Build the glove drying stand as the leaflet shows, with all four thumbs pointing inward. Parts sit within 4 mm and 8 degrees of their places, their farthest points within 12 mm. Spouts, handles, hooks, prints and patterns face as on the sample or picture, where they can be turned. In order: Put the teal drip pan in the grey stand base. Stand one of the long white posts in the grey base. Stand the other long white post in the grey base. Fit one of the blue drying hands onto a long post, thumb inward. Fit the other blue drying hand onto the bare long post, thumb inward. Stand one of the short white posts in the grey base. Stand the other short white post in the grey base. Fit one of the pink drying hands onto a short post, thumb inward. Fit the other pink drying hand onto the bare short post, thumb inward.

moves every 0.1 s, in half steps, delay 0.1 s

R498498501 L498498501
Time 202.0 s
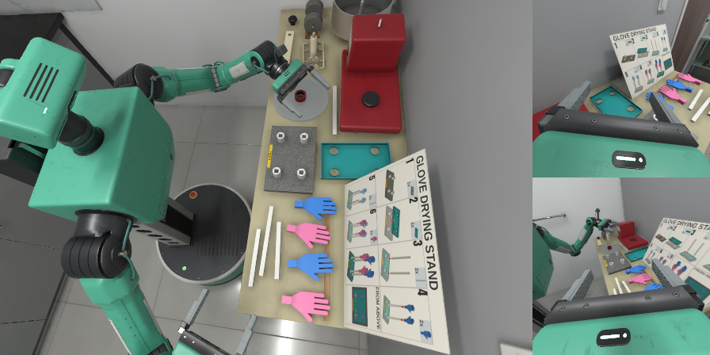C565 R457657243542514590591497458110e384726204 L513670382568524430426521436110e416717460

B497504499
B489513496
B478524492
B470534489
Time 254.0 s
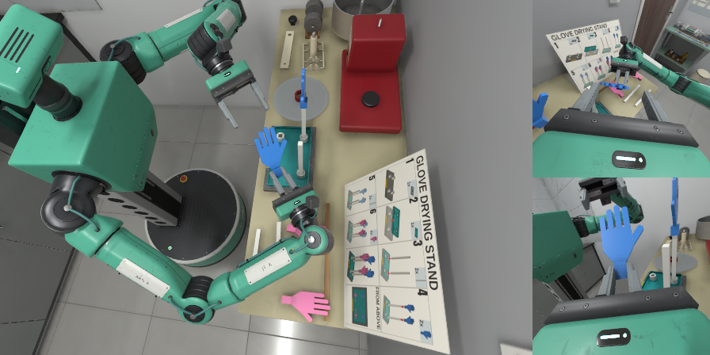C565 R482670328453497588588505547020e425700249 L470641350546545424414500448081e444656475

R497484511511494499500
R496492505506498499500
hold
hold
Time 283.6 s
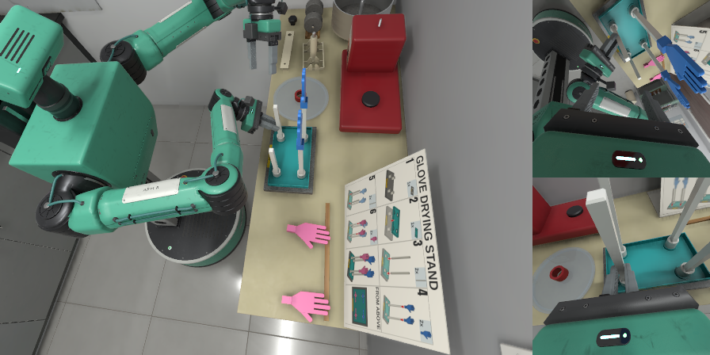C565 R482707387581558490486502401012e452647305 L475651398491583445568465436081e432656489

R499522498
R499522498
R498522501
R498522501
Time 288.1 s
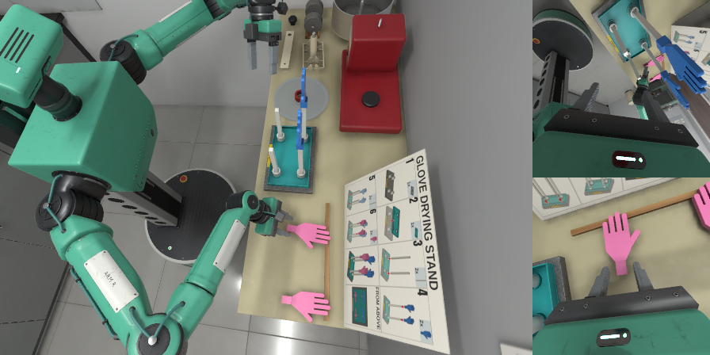C565 R488724299555583488477501403044e423647225 L475651398491583445568465436081e432655490

hold
R498498501
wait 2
R502508499
R504520500
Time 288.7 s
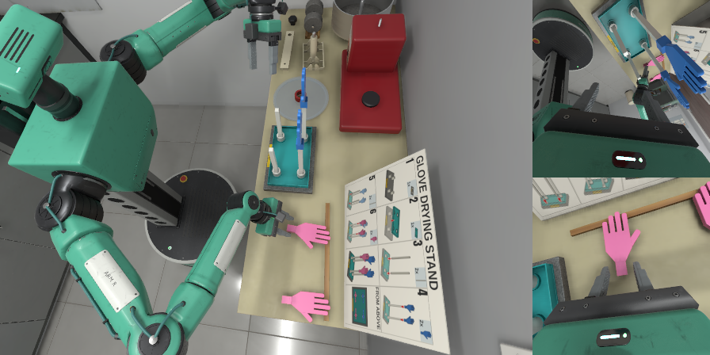C565 R488724299555583488477501403044e424647225 L475651398491583445568465436081e432655490

R507526501499502498500
R509526500
R504520500
R500512500
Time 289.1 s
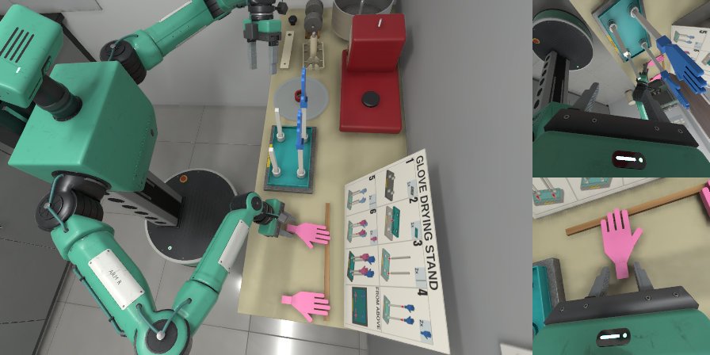C565 R490729299555582487477501403044e425651226 L475651398491583445568465436081e432655490

R497506499
hold
hold
R498500501502500499460
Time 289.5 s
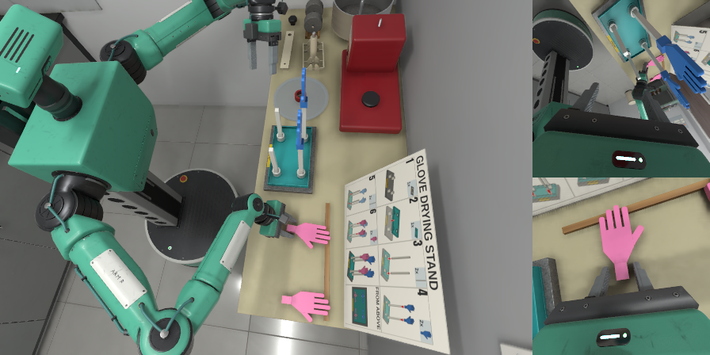C565 R490731299556582487476501403044e425652227 L475651398491583445568465436081e432655490

R498498501502500499460
R497498499500500500471
hold
hold
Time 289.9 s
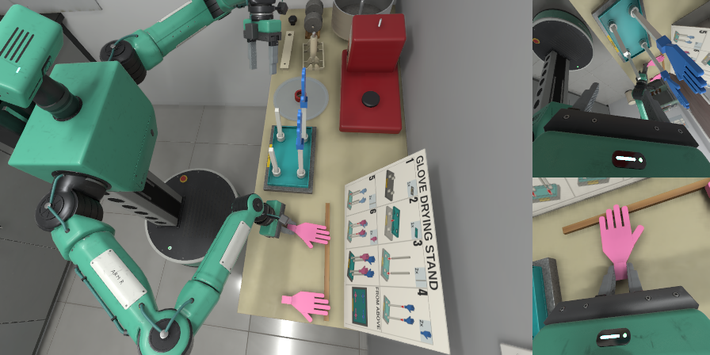C565 R490732299556582487476501403020e425652226 L475651398491583445568465436081e432655490

hold
R498484501e502488499 L501490490
R499466503501496497500e497478499 L509480479500498500500
R498436505503492494500e485470485 L518462463
R499410507504486491500e478458480 L528446446498496501500
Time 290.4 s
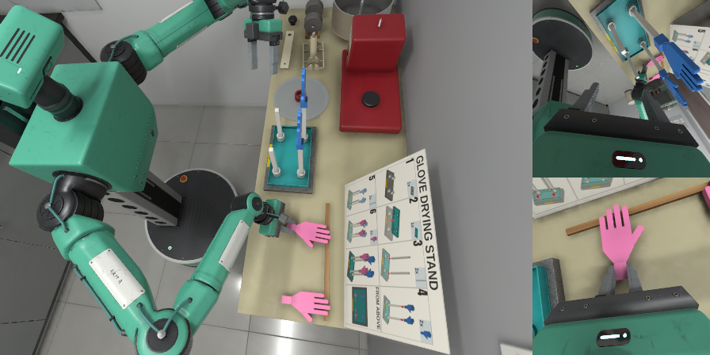C565 R490728299556582488478501403020e425650226 L476649396491583445568465436081e434655488

R499388512505480488500e469452471 L534434429
R500376516508474485500e461452469 L540426419500496500500
R499374519507470483500e456456469 L544422417500498500500
R498372522505468479500e456458474 L544422417
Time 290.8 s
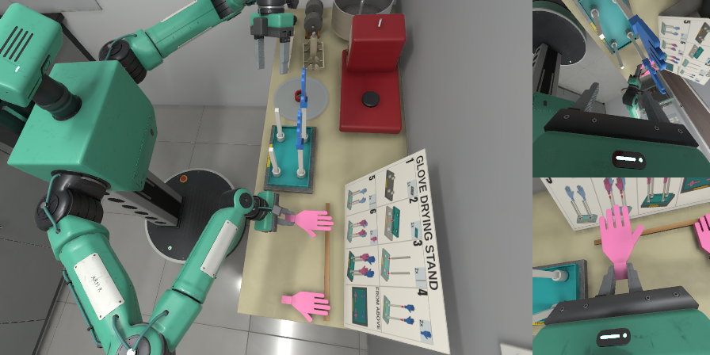C565 R491702302565576503495507400020e415637218 L485634380492583444570465438081e448642468

R498372526504466478500e457462475 L541426421499502498500
R496372527500464475500e459464479 L538432427501502497500
R494376531496462472500e463468482 L530446438503502496500
R494378535495462471500e469472485 L523462449501504497500
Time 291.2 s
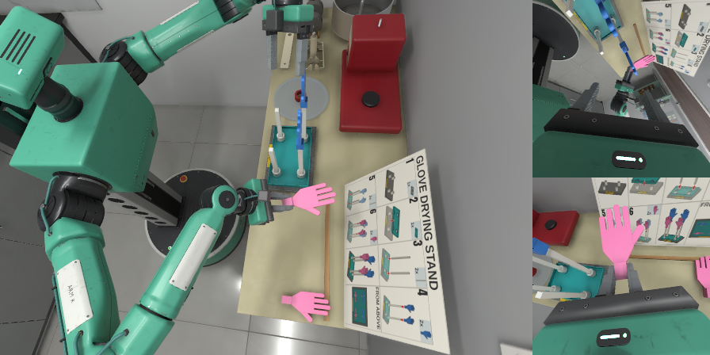C565 R490678307573565519519507402020e408631214 L494620365491583445569466437081e454633452

R492382541492460468500e474472489 L513480466
R490386549486456466500e483472498 L507496480
R486398558482456467500e495472507
R485412565480458468500e503466514 L498500501
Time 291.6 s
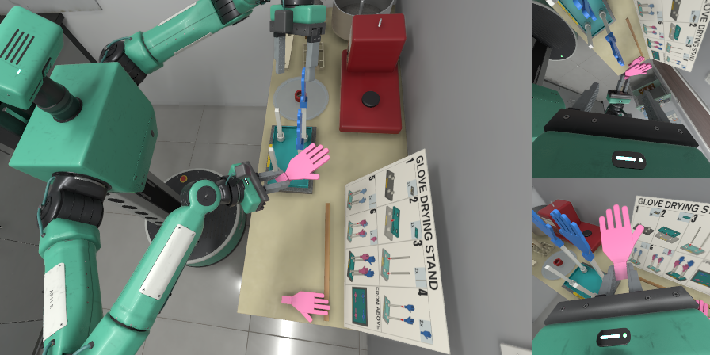C565 R489653315578549539548493412020e402624212 L498615356490583445568465435081e455627442

R485436565481466474500e513468520
R486454558485474481500e519472522
R489472542491482487500e517482518
R493484529493490492500
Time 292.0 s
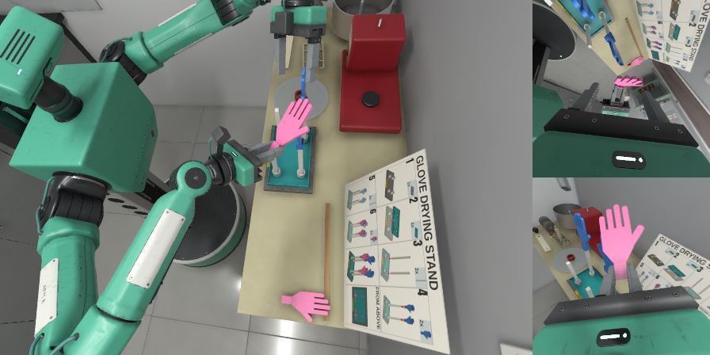C565 R485637329574540553566470431020e404616217 L498615356491583445568465435081e456627442

hold
R497496504499498498500
hold
hold
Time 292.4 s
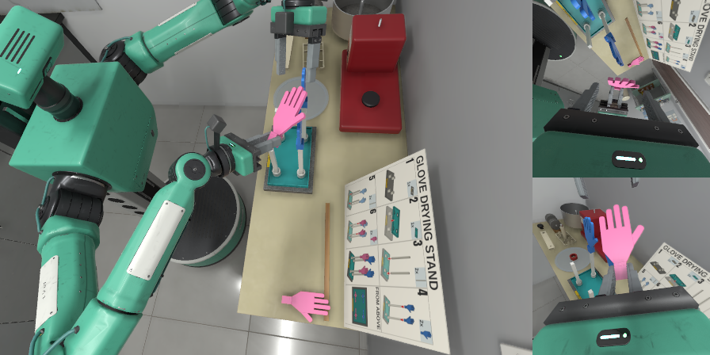C565 R485636332574539555567466434020e405615217 L498616356491583445568465435081e456627442

hold
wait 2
R497498504
L497498504
R497498504
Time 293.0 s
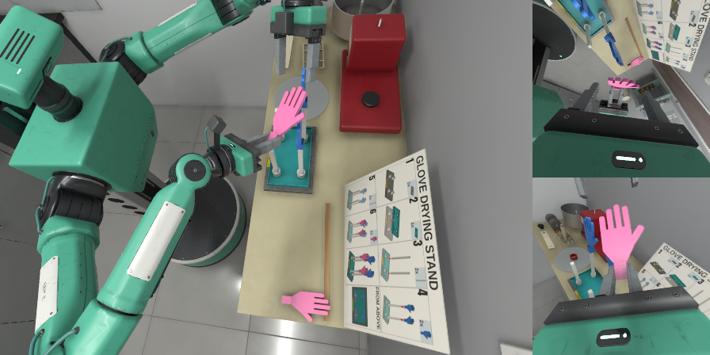C565 R485636332574539555567466434020e405615218 L498615356491583445568465435081e456627442

hold
hold
hold
L494508494502500499500
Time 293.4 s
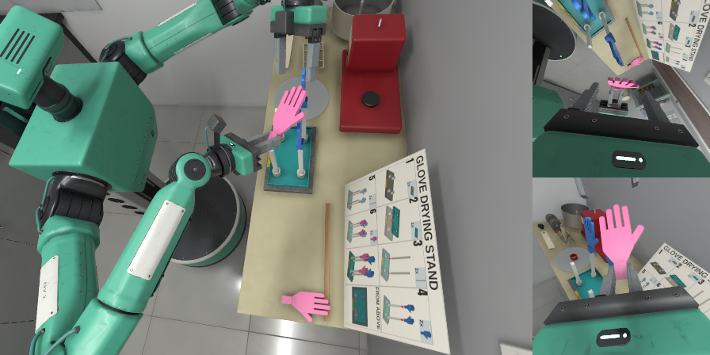C565 R485636332574539555567466434020e405615218 L498615356491583445568465435081e456627442

L492518486
L492528477500502500500
L493534474500502500500
L492534477
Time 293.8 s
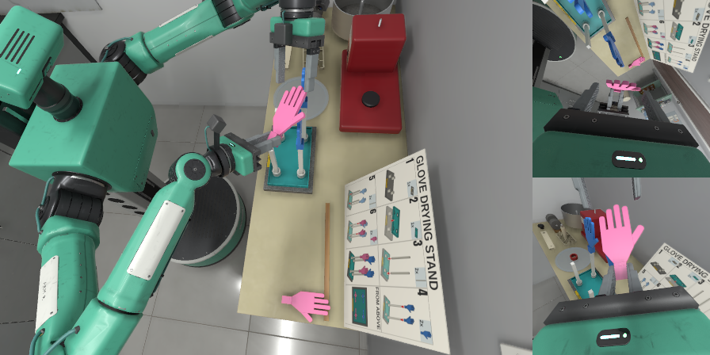C565 R485636332574539555567466434020e405615218 L497620353490583446567465435081e456629441

L493528483
L494518494
L496512500
L496506502
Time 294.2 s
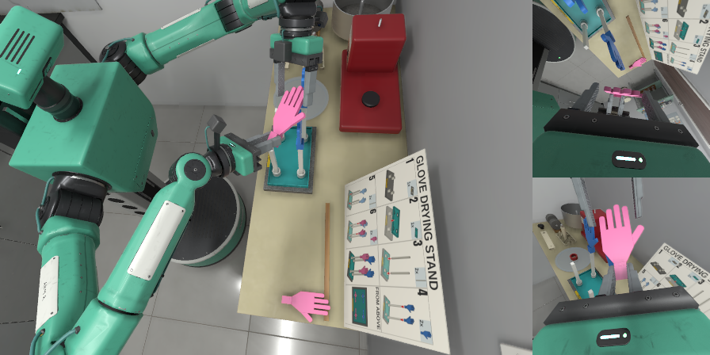C565 R485636332574539555567466434020e405615218 L496626349490584446567466435081e457633441

L498502501
hold
L498498501500500500460
L496498502500500500460
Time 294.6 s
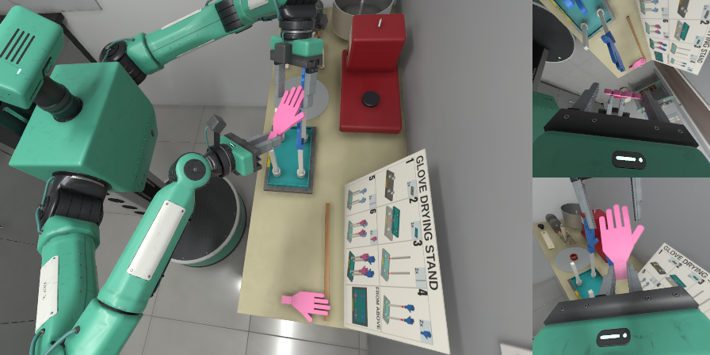C565 R485636332574539555567466434020e405615218 L496627349490584446567466435081e457633441

L496498502499500498460
L496498502499500498490
L497498504500500500490
L498498501500500500490
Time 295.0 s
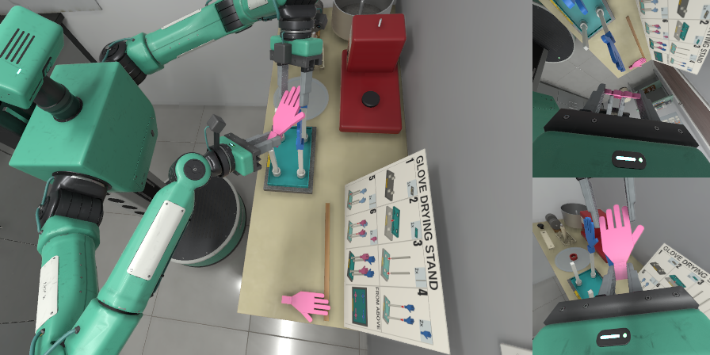C565 R485636332574539555567466434020e405615218 L496627349491584446567465435058e457633441

L498498501
hold
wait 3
R496498502500500500527
hold
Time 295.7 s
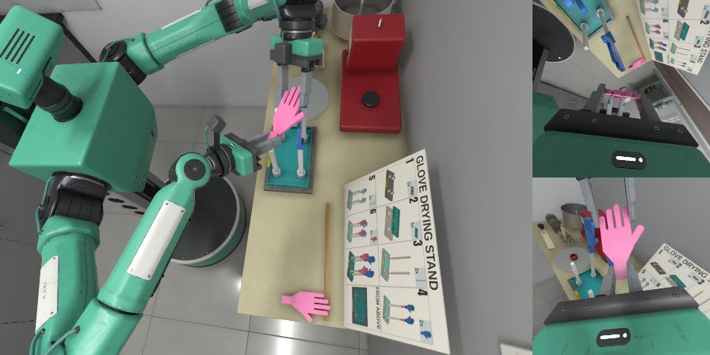C565 R485636332574539555567466434020e405615218 L496627349490584446567466435058e457633441

hold
hold
R495500496 L502498508502502499500
R489500488501502502500 L511500517501502497500
